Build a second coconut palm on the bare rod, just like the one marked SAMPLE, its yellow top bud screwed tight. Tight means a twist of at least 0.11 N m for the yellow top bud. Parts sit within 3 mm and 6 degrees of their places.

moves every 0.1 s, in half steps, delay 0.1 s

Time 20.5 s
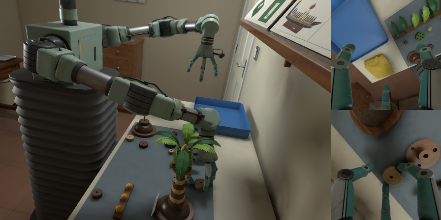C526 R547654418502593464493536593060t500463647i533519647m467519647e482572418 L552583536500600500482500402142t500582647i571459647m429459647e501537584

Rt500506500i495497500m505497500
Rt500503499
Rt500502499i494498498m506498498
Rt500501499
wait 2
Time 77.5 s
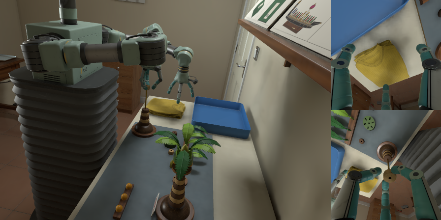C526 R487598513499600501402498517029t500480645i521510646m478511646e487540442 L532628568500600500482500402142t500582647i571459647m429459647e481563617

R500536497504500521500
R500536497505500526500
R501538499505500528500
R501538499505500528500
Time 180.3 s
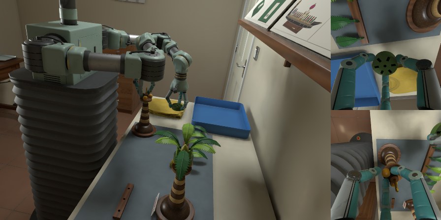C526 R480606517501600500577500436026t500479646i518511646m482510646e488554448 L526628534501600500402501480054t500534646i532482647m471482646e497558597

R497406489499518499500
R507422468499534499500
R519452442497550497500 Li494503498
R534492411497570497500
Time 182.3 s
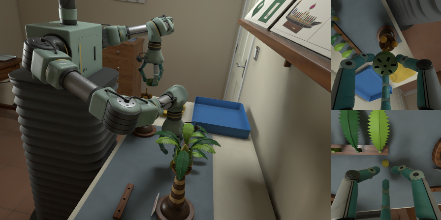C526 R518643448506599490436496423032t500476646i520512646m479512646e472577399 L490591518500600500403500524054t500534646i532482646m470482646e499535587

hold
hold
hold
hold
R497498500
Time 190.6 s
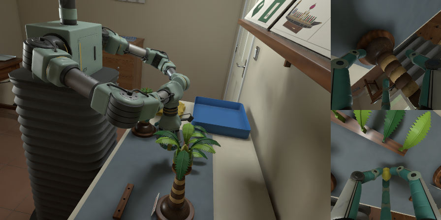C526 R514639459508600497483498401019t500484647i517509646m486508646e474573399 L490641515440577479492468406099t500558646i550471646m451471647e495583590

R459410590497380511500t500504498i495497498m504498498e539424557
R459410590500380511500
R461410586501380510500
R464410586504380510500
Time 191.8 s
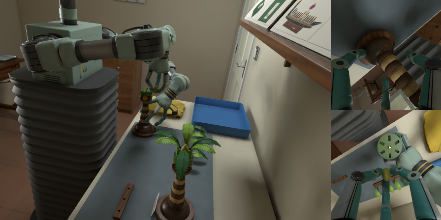C526 R494595504491600504589506545018t500484646i516510646m486509646e485533432 L490641516440577479492468406099t500558646i550471646m451471647e495583590

R457480536510434502500
R467490524507456502500e497484520
R481494510504478501500e496482510
Re497488506
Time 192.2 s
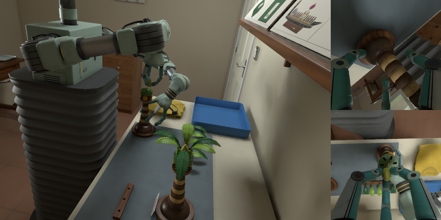C526 R487591511488599505565504576018t500484646i516510646m486509646e485529438 L490641516439577479492468406099t500558646i550471646m451471647e495583590

R496498499
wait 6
R497496497
hold
hold
R489500503499508493500
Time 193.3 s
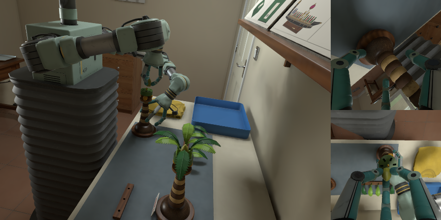C526 R487591511488599505564504577018t500484646i516510646m486509646e484528439 L490641516440577479492468406099t500558646i550471646m451471647e495583590

R484502507496518487500
R481506510496520487500
R486508508496518490500
R490512504
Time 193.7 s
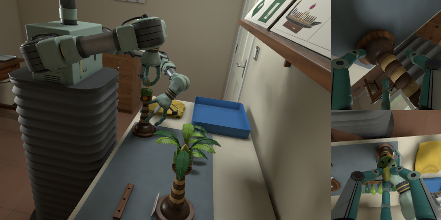C526 R485592513494600504571501570018t500484646i516510646m486509646e484526440 L490641516440577479492468406099t500558646i550471646m451471647e495583590

R494510500
R497512497
R497512497
R496512499
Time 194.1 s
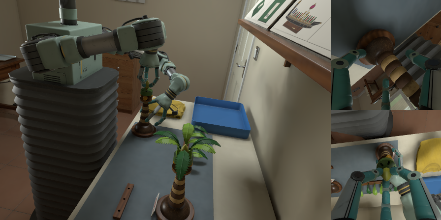C526 R485595513496600503573501568018t500484646i516510646m486509646e484527441 L490641516439577479492468406099t500558646i550471646m451471647e495583590

R496510499
R496506499
hold
R497500497
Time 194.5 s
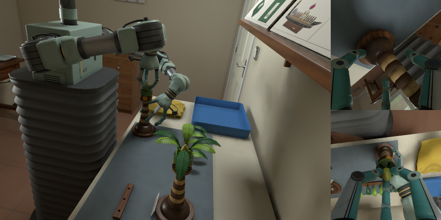C526 R485596513496600504573500568018t500484646i517510646m486509646e485529442 L490641516440577479492468406099t500558646i550471646m451471647e495583590

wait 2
R497498497500530500500 L496508499
R494498497500564500500 L496518499500498500500
R494498497500600500500 L494522500
R494500497500620500500 L496516499
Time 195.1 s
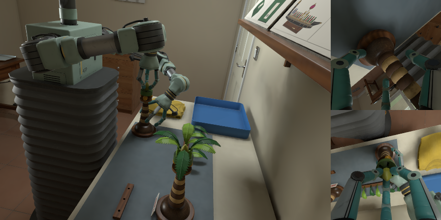C526 R485597513497600504583501556018t500484646i517509646m486509646e485529441 L490642516440577479492468406099t500558646i550471646m451471647e495584590

R493500498500632500500 L496508499500500500500
R493498498500636500500
R494498500500636500500i495497498m502497499
R496498501500636500500
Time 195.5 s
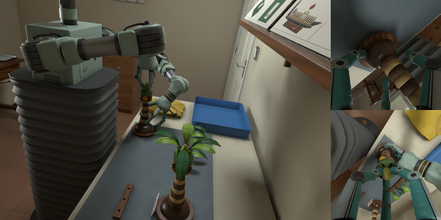C526 R484597513500600505599501483018t500484646i517509646m487509646e486532440 L490644516440577479493468405098t500558646i549472646m451471647e494585590

R496498501500638500500e507528510 Li503499501
R496500501500638500500
R496500501500638500500 Li504498501
R497498503499636499500
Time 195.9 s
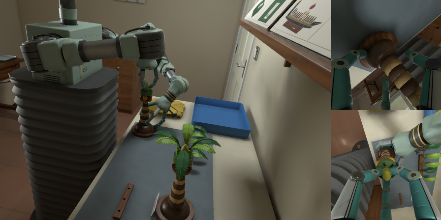C526 R484597514504600503553501415018t500484646i517509646m486509646e486536442 L490644516440577479493468405098t500558646i548472646m451471647e494585590

R497498503499636499500
R499498501500636500500e505532517 Li505498500
R500500500500638500500 Li505497500
R500500500500638500500i494498497m502497499 Li506497500
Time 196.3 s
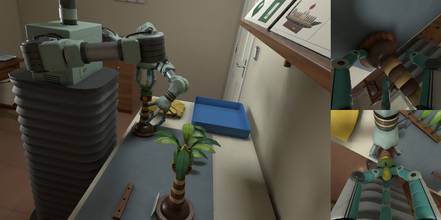C526 R484597514505600499472500404018t500484646i517509646m486509646e487539445 L490644516440577479493468405098t500558646i548472647m451471647e494585590

R500498500499636499500
R500498500500636500500e504540510
R501498499500636500500 Li507497500
R501498499500638500500 Li507496500
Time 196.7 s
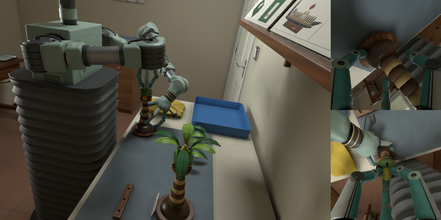C526 R484597514502600495410500457018t500484646i516510646m486509646e488545448 L490644516440577479493468405098t500558646i548472647m451471647e494585590

R501500499499636499500
R500500497499636499500 Li508496499
R500498497499636499500
R500498494500636500500
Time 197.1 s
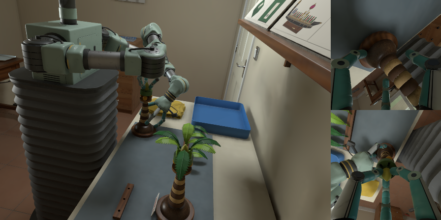C526 R485597514498600495408500538018t500484646i517510646m486508646e488552449 L490644516440577479493468405098t500558646i549472647m451471647e494584590

R499498496500634500500e500526492 L496502499i508496500
R499498496500632500500 Li509496500
R499498496500618500500e500512489
R499498496500600500500i496497499m502499499e500508489
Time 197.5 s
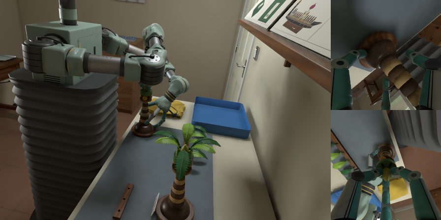C526 R485597514495600498465500594018t500484646i516510646m486508646e488558448 L490644516440577479493468405098t500558646i549472646m451471647e494585590

R499498496500566500500t500501500i498499500m501500500 Li509495500
Rt500499500i500501500m499500500
R497498497500510500500t500498500i501501499m498501500 Li509495499
Rt500497500i502502499m497501500
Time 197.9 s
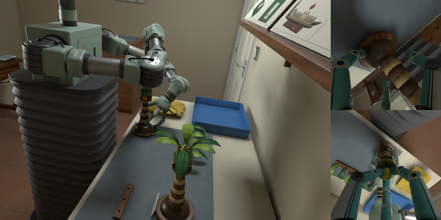C526 R485597513495600500512501599020t500484646i518510647m486509646e488559447 L489644515440577479493468405098t500558646i549471647m451471647e495585590

Rt500496500i503502500m497502500 Li510495499
Rt500497500i502501500m497501500
Rt500497500i501500500m497501500
R497498500501496499500i499500500
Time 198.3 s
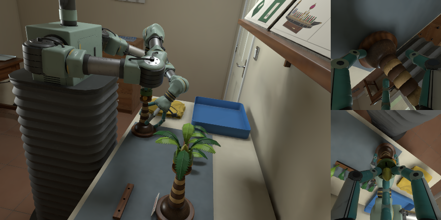C526 R485597513494600500513501599027t500480646i520512646m483511646e488559447 L489644515440577479493468405098t500558646i549471647m451471647e495585590

R497498500500472497500t500498500
R497498500500440497500i500500501 Li510495499
R497496500500404497500
R496498501503380497500 Li511495499
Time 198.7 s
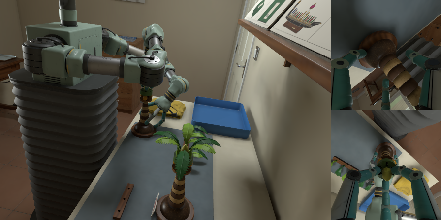C526 R485597513496600499497500600029t500477646i520512646m481511646e488557447 L489644515440577479493468405098t500558646i550471647m451471647e495585590

R496496501503366497500
R496498499503362497500 Li511494499
R496496499503360497500
R497498497504360499500
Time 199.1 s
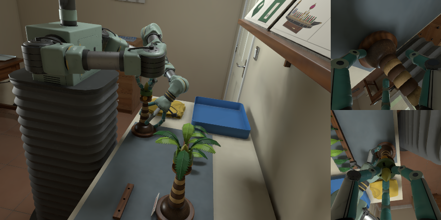C526 R485597514498600498428500570030t500477646i520512647m481511646e488549446 L489644515440577479493468405099t500558646i550471646m451471647e495585590

R496496499503360500500
R497498497504360501500e497472489
R497498497503360500500
R497498497503360500500
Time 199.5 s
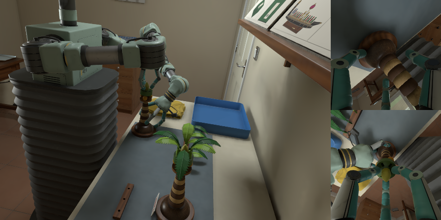C526 R485597514500600499400499491030t500477646i520512647m481511646e488542445 L489644515440577479493468405099t500558646i550471646m451471647e495585590

R497498497500360500500
R497496497500360500500e494470500 Li511494499
R499496499500360500500
R499498499500360500500
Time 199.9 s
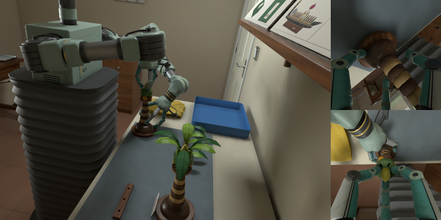C526 R484597514499600500442499418030t500477646i520512647m481511646e487536444 L489644515440577479493468405099t500558646i550471647m451471647e494585590

R499498499500360500500
R496498499500360500500
R496498499500360500500e496482501
R497498497500360500500
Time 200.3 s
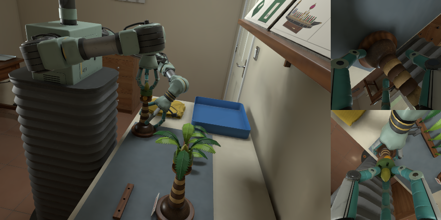C526 R484597514500600499524499403030t500477646i520512647m481511646e485531445 L489644515440577479493468405099t500558646i550471647m451471647e494585590

R499498499500360500500
R499498499500360500500
R499498499500360500500
R499496499500360500500
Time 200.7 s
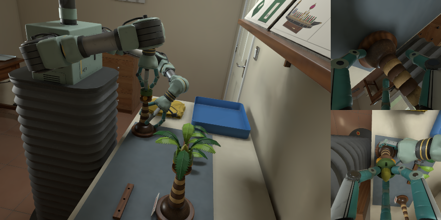C526 R484597514501600499589499455030t500477646i520512647m481511646e484527445 L489644515440577479493468405099t500558646i550471647m451471647e494584590

R497498497500360500500e497492500
R497498497500362500500t500502500i496498499m503499500
R497498497500376500500t500504500i495497499m504498500
R499496499500396500500
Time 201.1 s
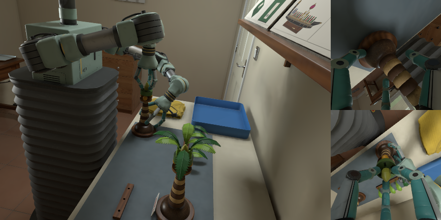C526 R484597514501600500592499538029t500477646i520511647m481511646e483524445 L489644515440577479493468405099t500558646i550471647m451471647e494585590

R497498500500432500500t500504500i497498500m503498500
R499498499500466500500t500502499i496498498m504498498 Li512494499
Rt500502499i495497498m505497498
Rt500503499
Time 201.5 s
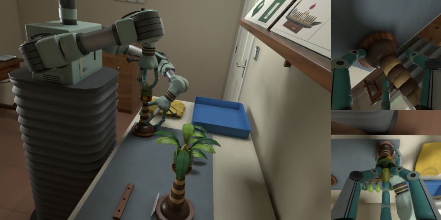C526 R484597514501600500564499577020t500482646i515509646m484509646e483523445 L489644515440577479493468405099t500558646i550471647m451471647e494585590

hold
Li512493499
R496498499500516500500i496497498
R497498500500546500500
R497498500500582500500i495497498
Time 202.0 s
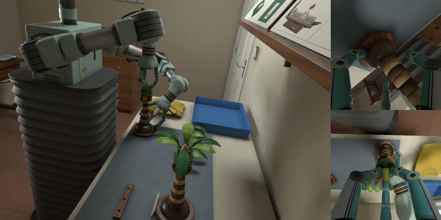C526 R484597514501600500565499576019t500483646i515509646m485509646e483523445 L489644515440577479493468405099t500558646i550471647m451471647e494584590

R499498499500612500500m504496498
R497498497500628500500
R497498497500636500500e507522496
R497498497500638500500 Li511493499
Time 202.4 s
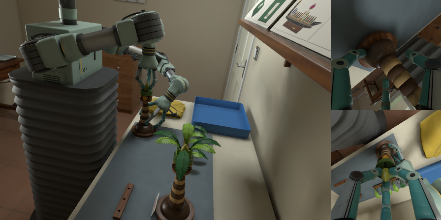C526 R485597514501600500596500526018t500482646i515508646m485509646e483524445 L489644515440577479493468405099t500558646i550471647m451471647e494584590

R497498497500640500500
R497498497500640500500
R496498499500640500500
R496498499500638500500e507526496
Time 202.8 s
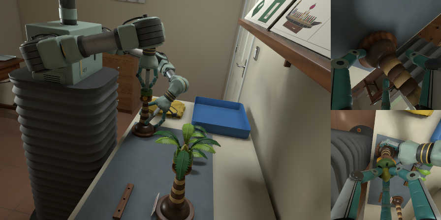C526 R485597514500600499583500445018t500482646i515508646m486509646e485527445 L489644515440577479493468405099t500558646i550471647m451471647e494585590

R496498499500638500500
R497498497500638500500i494499498m503495498
R497498497500640500500e507532496
R496498499500640500500
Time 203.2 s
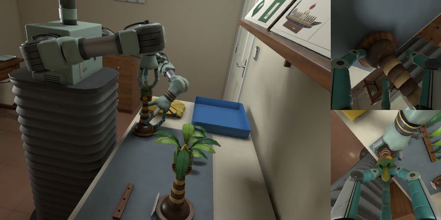C526 R484597514499600499514500401018t500482646i515508646m486509646e486531444 L489644515440577479493468405099t500558646i550471647m451471647e494585590

R496498499499640499500
R496498499499638499500
R497498500500638500500e507536499
R497498500500638500500 Li512493498
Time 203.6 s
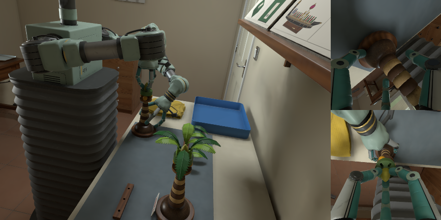C526 R484597514499600500434499425018t500482646i514508646m485508646e487537444 L489644515440577479493468405099t500558646i550471647m451471647e494585590

R499498499500640500500
R499498499500640500500
R499498499500640500500e504542501
R499498499500638500500t500504498i497499498
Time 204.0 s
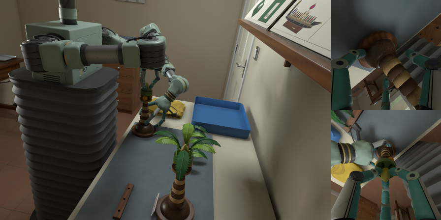C526 R484597514499600501400499500018t500482646i514508646m485508646e488543444 L489644515440577479493468406099t500558646i550471646m451471647e494584590

R499498499500638500500
R499498499499638499500
R497498500499640499500 Li512493499
R496498499500630500500e501542510 Le501502496
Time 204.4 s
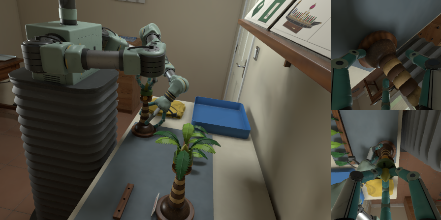C526 R484597514500600501434499575018t500482646i514509646m485508646e488550445 L489644515440577479493468406099t500558646i550471646m451471647e494585590

R497498497500614500500i497497499
R497498497500584500500t500502499i498499499m502498499
R497498497500546500500t500501500i500501500m501500500
R497498497500518500500t500498500i501501500m499501500
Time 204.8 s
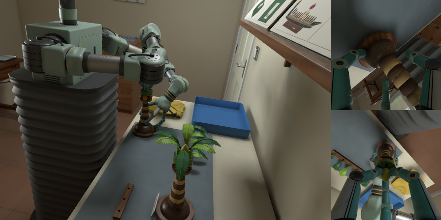C526 R484597514500600500500500600019t500482646i514509646m485508646e488556446 L489644515440577479493468406099t500558646i550471646m451471647e495584590

Rt500497500i503502500m497501500 Li511493499
R499498499t500497500
hold
Ri502501500m498501500
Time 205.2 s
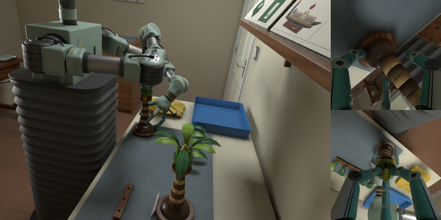C526 R484597514500600500508500600024t500479646i516510646m482510647e488557446 L489644515440577479493468405099t500558646i550471646m451471647e495584590

Rt500499500
R497498497500482500500i502501501
R497498497500454500500t500499501m499501500
R497498497500418500500
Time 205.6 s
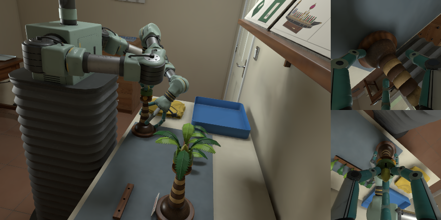C526 R484597514500600500502500600028t500478646i518512646m481511647e488556447 L489644515440577479493468406099t500558646i550471646m451471647e495584590

R499496499500388500500t500499500i501500500
R499498499500370500500 Li511494500
R499496499500362500500e499466490
R499498499500360500500 Le496514496
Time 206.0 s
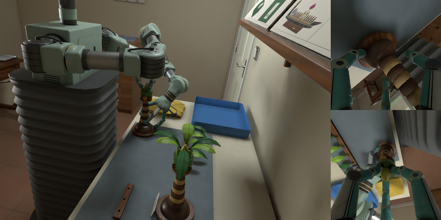C526 R484597514500600500439500579030t500477646i519512646m480511647e488551445 L489644515440577479493468405099t500558646i550471647m451471647e495584590

R496498499500360500500
R499498499500360500500
R497498497501360501500
R499498499501360501500 Li511493498
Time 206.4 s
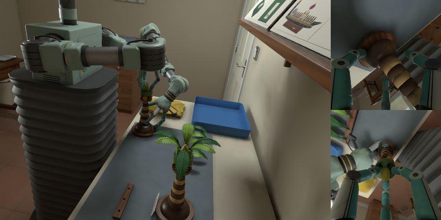C526 R484597514500600500400500505030t500477646i520512646m480511647e488544444 L490644515440577479493468405099t500558646i550471647m451471647e494585590

R499496499501360501500
R499498499500360500500e496474499
R497498497501360499500
R496498499501360499500
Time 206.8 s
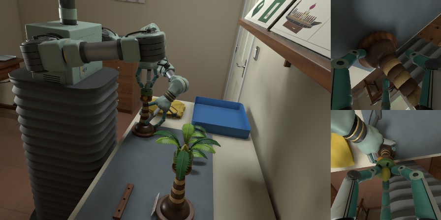C526 R484597514499600500431499428030t500477646i520512646m480511647e487537444 L489644515440577479493468405099t500558646i550471647m451471647e494586590

R497496497500360500500
R499496499500360500500
R499498499500360500500 Li512494499
R499498499500360500500
